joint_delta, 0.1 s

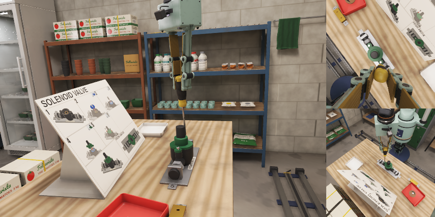R joints -17 25 111 0 44 -30, 670 199 264, 0 0 -100, 73 -68 0, 32. Torso joints 162. Camera 520 949 362, 27 -93 -23, -96 -27 -6

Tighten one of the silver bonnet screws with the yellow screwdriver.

R501499501501498296469
